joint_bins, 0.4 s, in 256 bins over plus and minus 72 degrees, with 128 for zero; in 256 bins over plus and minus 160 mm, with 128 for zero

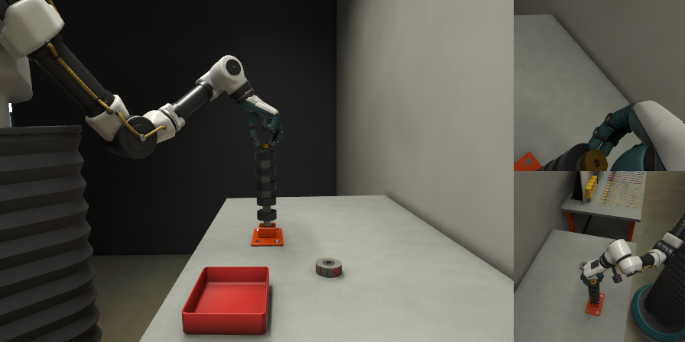R joints 36 -5 87 -24 -90 28, 586 -248 284, 1 1 -100, 84 -54 0, 25, tips 15 26 124, 24 65 125, 7 68 125, -10 43 56, -22 41 51. Torso joints 462. Base. Camera -146 -886 344, 73 67 -14, 67 -74 -3

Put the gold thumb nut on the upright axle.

128 128 128 128 128 128 195 128 105 128 127 154 127 128 150 128 128 128 131 128 128 130 128 128 128 128
